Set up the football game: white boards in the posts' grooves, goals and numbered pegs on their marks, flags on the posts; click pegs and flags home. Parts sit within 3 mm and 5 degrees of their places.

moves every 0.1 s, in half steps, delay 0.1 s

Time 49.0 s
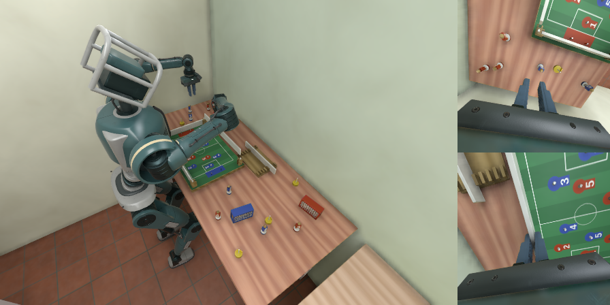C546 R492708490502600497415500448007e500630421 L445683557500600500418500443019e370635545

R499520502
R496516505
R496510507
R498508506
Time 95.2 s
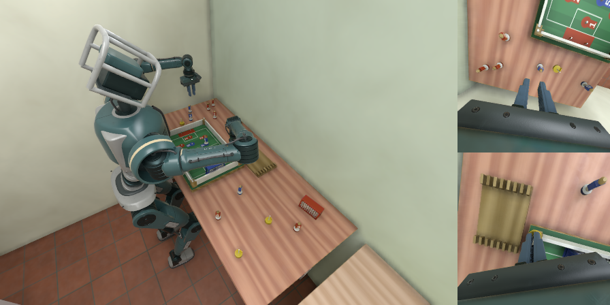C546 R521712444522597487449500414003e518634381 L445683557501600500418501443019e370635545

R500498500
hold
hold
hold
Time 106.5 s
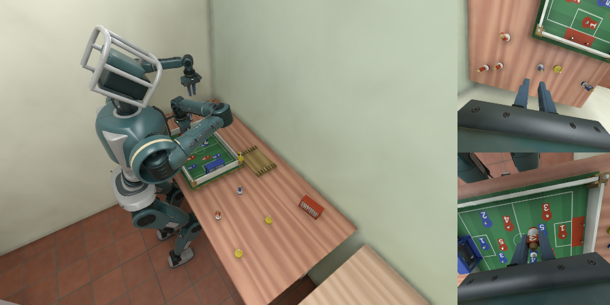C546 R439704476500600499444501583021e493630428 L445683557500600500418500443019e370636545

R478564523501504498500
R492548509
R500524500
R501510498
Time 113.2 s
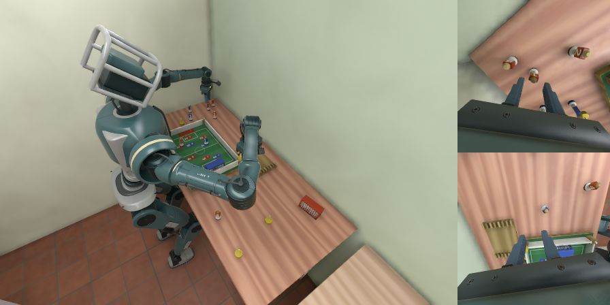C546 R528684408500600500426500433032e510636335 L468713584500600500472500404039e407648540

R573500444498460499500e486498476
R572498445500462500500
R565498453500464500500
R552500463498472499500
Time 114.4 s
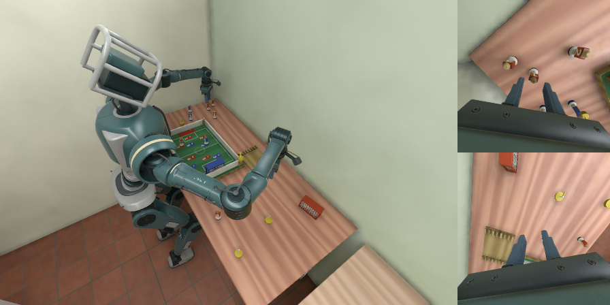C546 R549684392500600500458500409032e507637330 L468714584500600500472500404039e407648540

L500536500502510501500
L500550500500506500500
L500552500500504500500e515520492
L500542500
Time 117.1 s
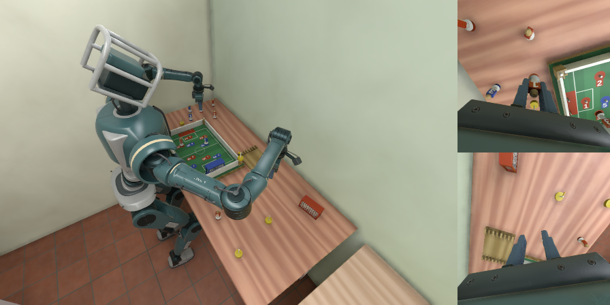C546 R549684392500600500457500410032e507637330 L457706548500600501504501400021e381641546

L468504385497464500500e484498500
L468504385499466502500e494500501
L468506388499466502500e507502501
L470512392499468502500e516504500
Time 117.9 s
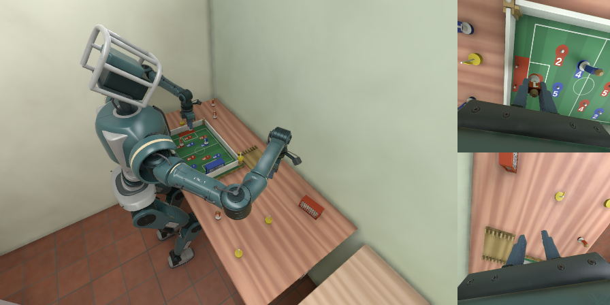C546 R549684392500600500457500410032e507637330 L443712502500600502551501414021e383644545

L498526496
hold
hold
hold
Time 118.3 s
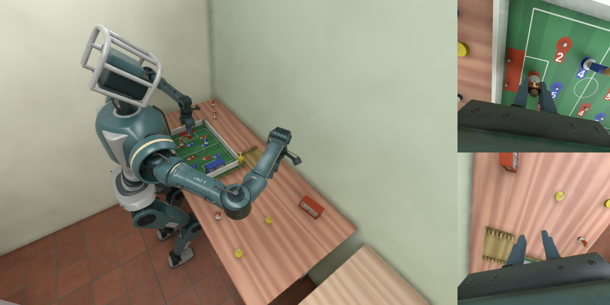C546 R549684392500600500457500409032e507637330 L443716501500600501552501414021e384646545

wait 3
L497500500
L496502502498498499500
L496506502
L497510500500500500500
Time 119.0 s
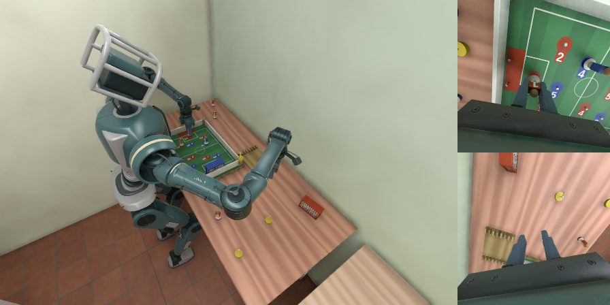C546 R549684392500600500457500410032e507637330 L442717501500600500552500415021e383646545

L500512500
L500512500
L500516500
L500524500
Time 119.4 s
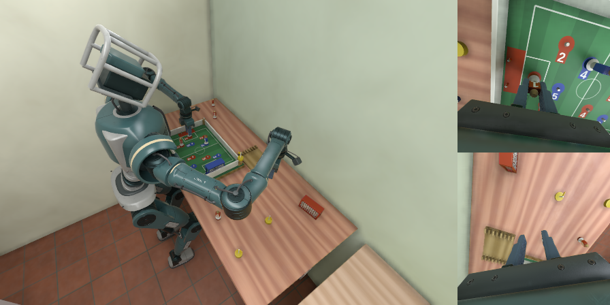C546 R549684392500600500457500410032e507637330 L442718501500600501552501415021e383647545

L499530502
L499532502
L499530502
L499532502
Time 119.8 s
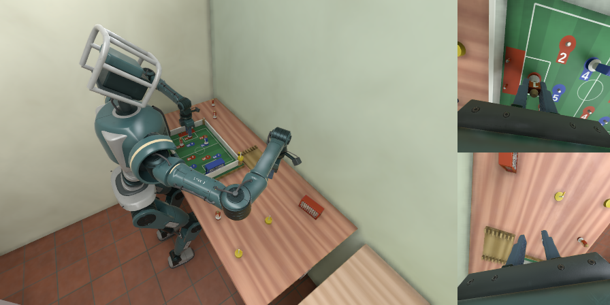C546 R549684392500600500457500409032e507636330 L442720501500600501552501415021e383647545

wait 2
R503500503 L499522502
L499514502
L499506502
L499498502
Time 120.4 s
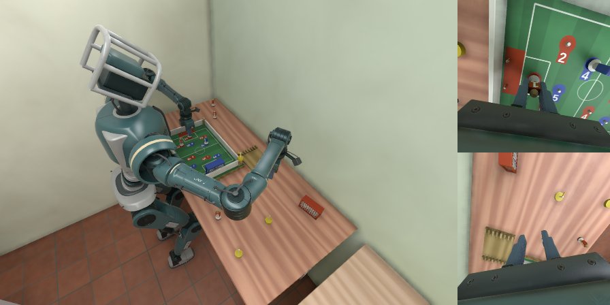C546 R549684392500600500457500410032e507637330 L442720501500600501552501415021e383648545

L500496500
hold
hold
hold
L500496500500500500511
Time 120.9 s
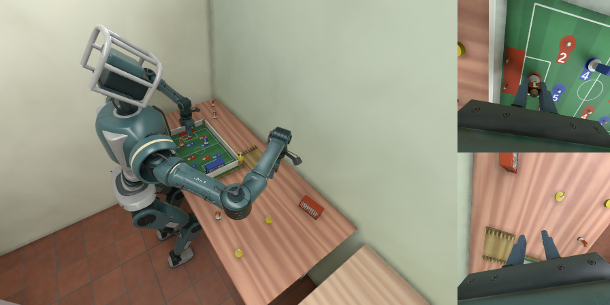C546 R550684392500600500457500410032e507637330 L442720501500600501552500415021e383648545

hold
hold
hold
hold
hold
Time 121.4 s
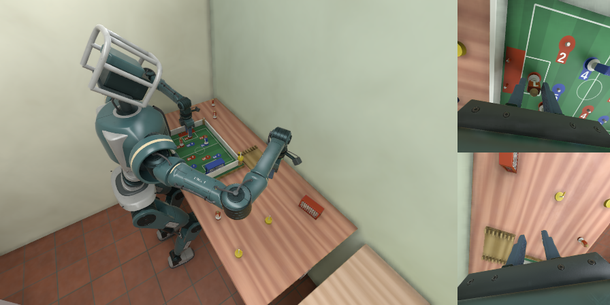C546 R549684392500600500457500409032e507637330 L442719501500600501552500415032e383647545

L500484500
L500464503
L499438517500502500500e479466503
L496426536500506500507
L491448570500512500500
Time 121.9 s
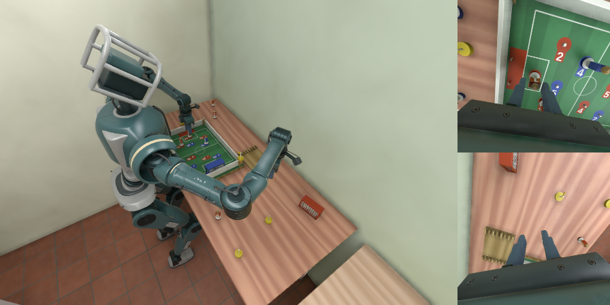C546 R550684392500600500457500409032e507637330 L442712502500600501551501414032e381644546

L488480602498518499500
L485500618498520499500
L485502618500522500500
L485502618502522501500
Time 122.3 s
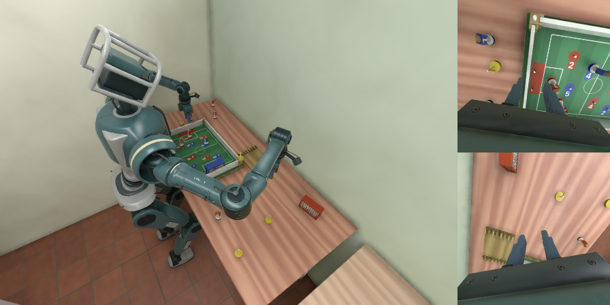C546 R549684392500600500457500410032e507637330 L440705521501600500542499409039e368641545

L486502616502522501500
L485502618503522500500
L485502618503522500500
L486504616501520498500e503496503
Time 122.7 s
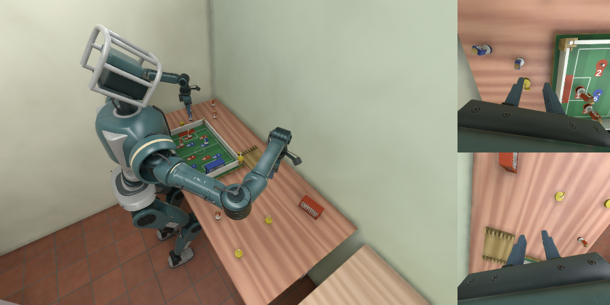C546 R549684392500600500457500410032e507637330 L437706546500600500527500404039e362642543

L488508615500520500500e512496505
L486516611503520500500e522500505
L488526599503520500500
L492534566503514500500
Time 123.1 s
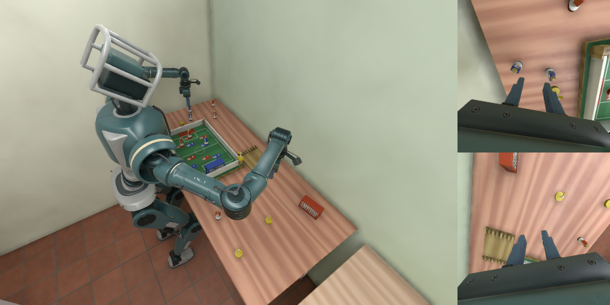C546 R549684392500600500457500410032e507637330 L435707569500600499513499401039e364641544

L497536531502506501500
L501524508
hold
hold
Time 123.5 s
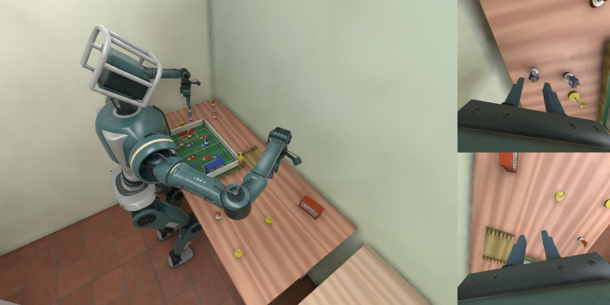C546 R549684392500600500457500410032e507636330 L434714578499600500507500400039e367643545

hold
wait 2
L500502500500506500500
L501506498500510500500
L501512498500518500500
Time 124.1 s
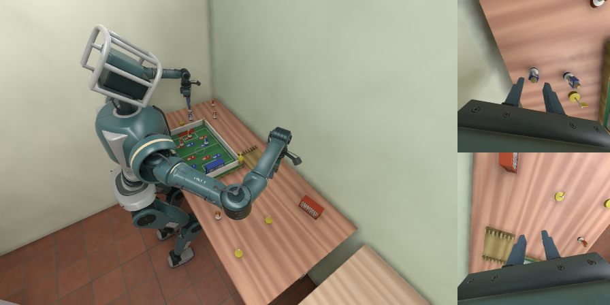C546 R549684392500600500457500410032e507636330 L434714578500600500505500400039e367643545

L501520498502524501500
L500534497502520501500
L498546499
L500546500
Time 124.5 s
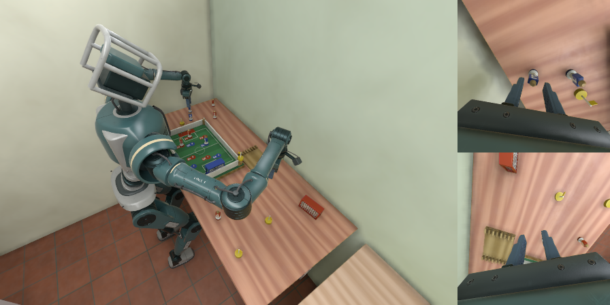C546 R549684392500600500457500409032e507636330 L434718578499600501491501400039e368644545

L500536500
L500520500
hold
L500500500500502500500
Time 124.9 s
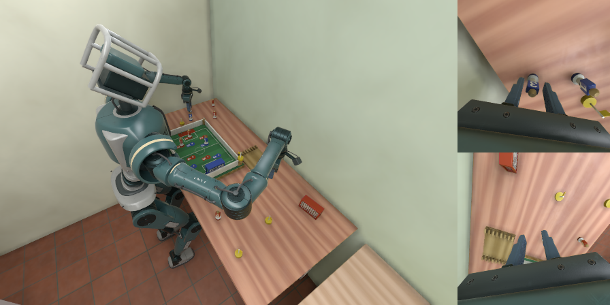C546 R549684392500600500457500409032e507636330 L434726578499600501491501400039e370647545

L500500500500502500461
hold
hold
hold
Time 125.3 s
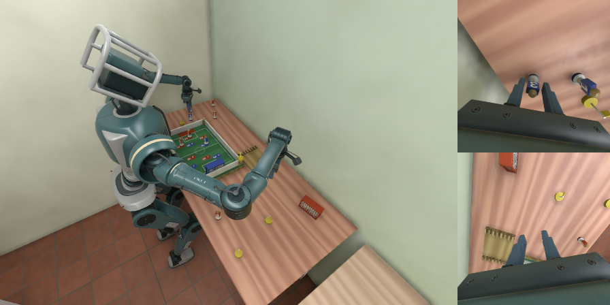C546 R549684392500600500457500410032e507636330 L434726578499600501490501401030e370647545

hold
hold
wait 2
L501484498
L501464496
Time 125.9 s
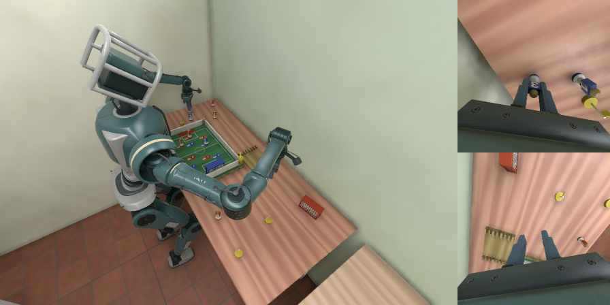C546 R549684392500600500457500410032e507636330 L434726578499600501490501401021e370647545

L507434485500498500500
L516414472498494499500e484470500
L525414448498492499500
L536426426498488499500
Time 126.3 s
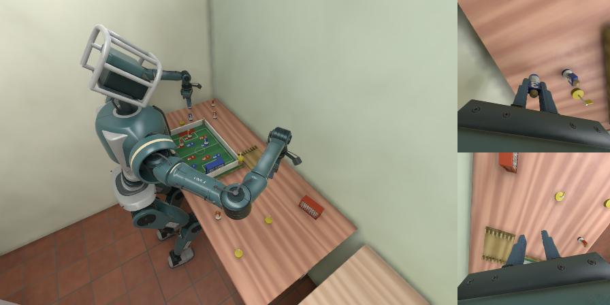C546 R549684392500600500457500410032e507637330 L435713575500600501492501400021e367643545

L543450411499486502500
L549468400499484502500
L551486394499484502500
L551494394498484499500e541492503
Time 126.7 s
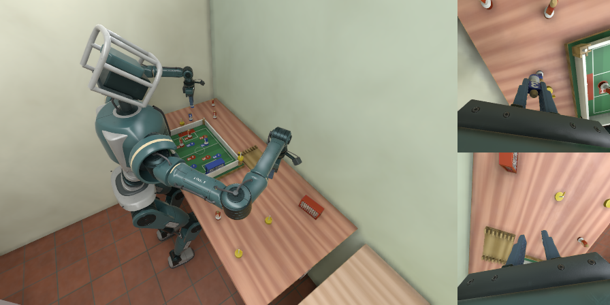C546 R549684392500600500457500410032e507637330 L443702557499600501501501400021e369640545

L551500394497484500500
L553498393498482499500
L553500393500482500500
L551500394500484500500
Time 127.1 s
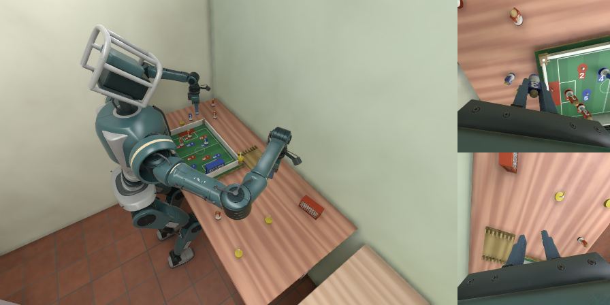C546 R549684392500600500457500410032e507637330 L454701535500600501513501401021e379639546

L551500394499484502500e579492493
L551500394497484500500
L551500394498482499500
L551500394500482500500
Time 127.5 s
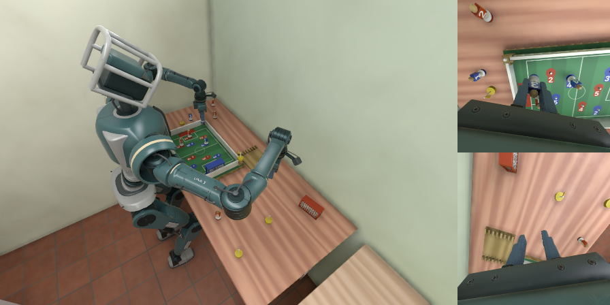C546 R549684392500600500457500410032e507637331 L464701513499600501525501403021e396638544

L551500394500484500500
L553500396500484500500e594494459
L552502397498484499500
L550504399500484500500
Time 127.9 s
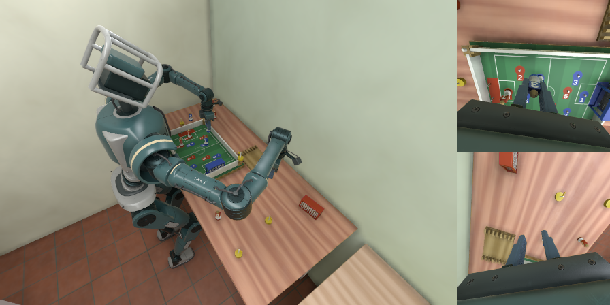C546 R550684392500600500457500410032e507637331 L475701491499600501536501407021e416638537

L549512398500484500500
L548524402500484500500
L541544417498486499500
L531560437500490497500e549528447
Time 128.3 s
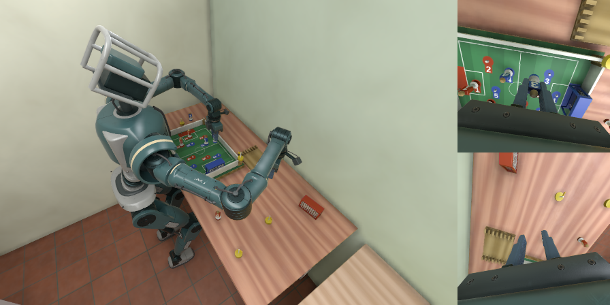C546 R550684392500600500457500410032e507637331 L485704469499600501547501412021e434640524

L518560463
L507544488500498500500
L500526500
hold
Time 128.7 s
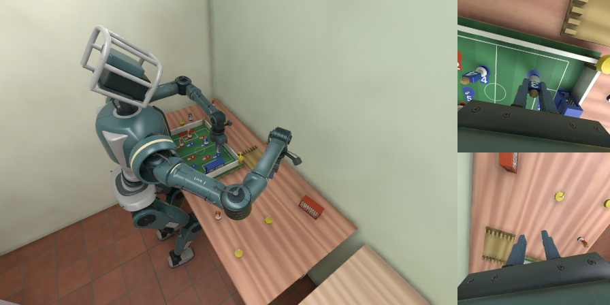C546 R550684392500600500457500409032e507637330 L489715460499600501551501414021e440646517

hold
hold
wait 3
L500504500
L498510499500500497500
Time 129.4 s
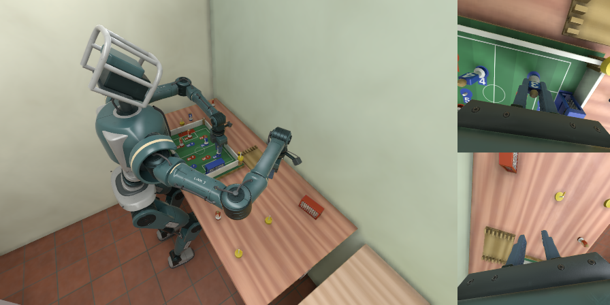C546 R549684392500600500457500410032e507637330 L489716460499600501551501414021e440647517

L498514499
L498514499
L500516500
L500524500
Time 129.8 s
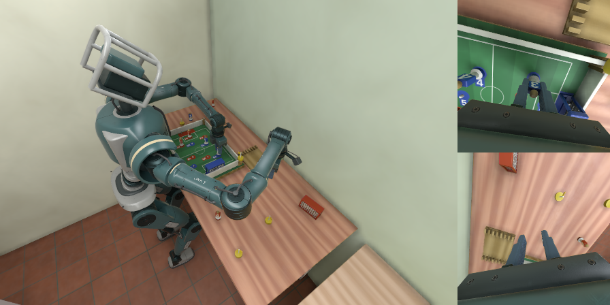C546 R549684392500600500457500410032e507637330 L489718460500600500551500414021e440648517

L502530501
L502534501
L500532503500500500500
hold
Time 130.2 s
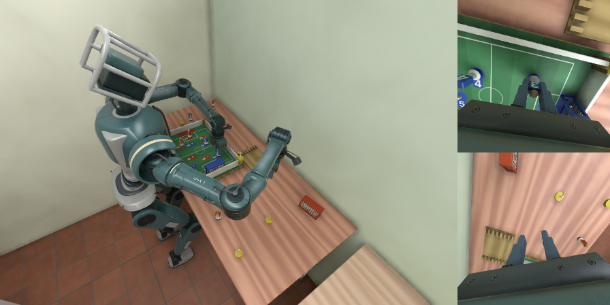C546 R549683392500600500457500409032e507637331 L489720460500600501551500414021e440649516

hold
L500524503
L500514503
L502506501
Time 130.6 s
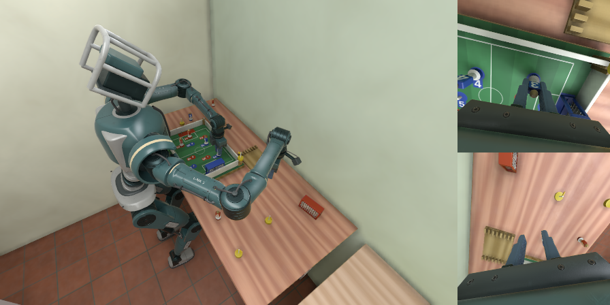C546 R549684392500600500457500410032e507637330 L489720460500600501551500414021e440649516

L502498501
L502496501
hold
hold
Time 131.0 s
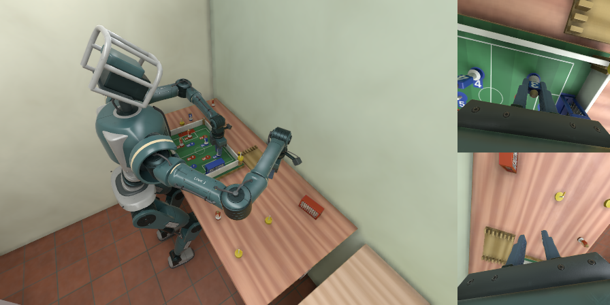C546 R550684392500600500457500410032e507637330 L489720460500600500551500414021e440649517

L500496500500500500511
hold
hold
hold
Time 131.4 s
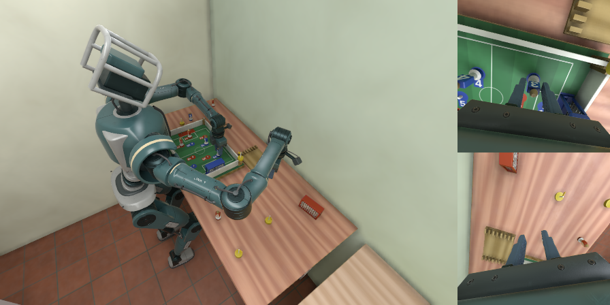C546 R549684392500600500457500410032e507637330 L489719460500600500551500414032e440649517

hold
L500502500
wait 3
L500484500
L500464503
L498438514500496500500e490464515
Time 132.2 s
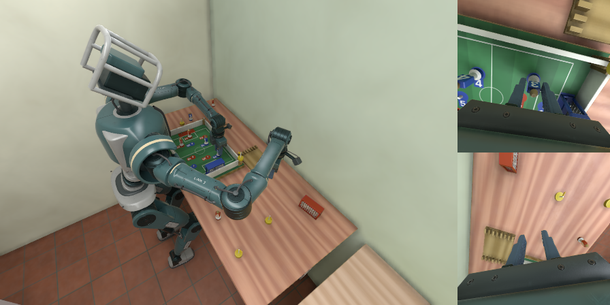C546 R549684392500600500457500409032e507637330 L489718460500600500551500414032e440649517

L497428531500492500507e482454524
L492446566500484500500
L488480596500478500500
L488496612500476500500
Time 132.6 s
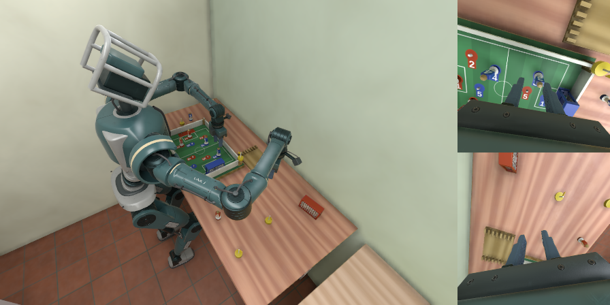C546 R549684392500600500457500410032e507637330 L488706467500600501556500417039e436641522

L488502615500476500500
L488502615500476500500e437496544
L488502615500474500500e440492538
L486500616500474500500
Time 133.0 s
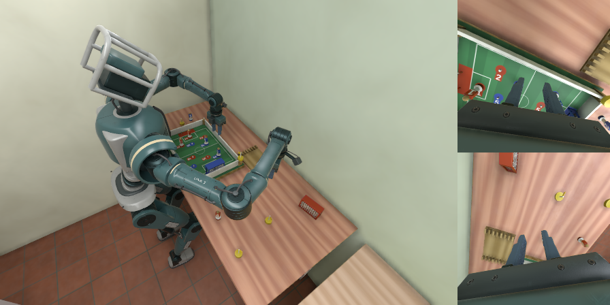C546 R550684392500600500457500410032e507637330 L486705491500600500570500428039e423641533

L485500615500476500500
L488500615502476501500
L488500615502474501500
L488500615500474500500
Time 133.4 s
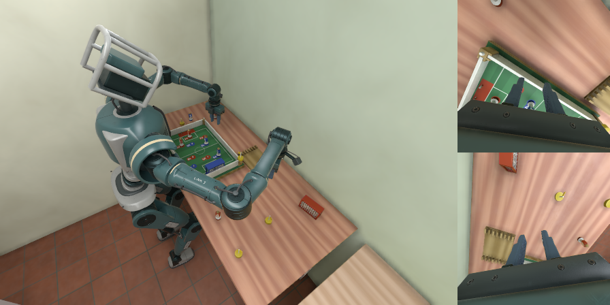C546 R549684392500600500457500410032e507637330 L483705515500600500582500442039e412641539

L486502613500476500500e471498513
L486506613500476500500e481498507
L489508610502476501500
L487518606502476501500
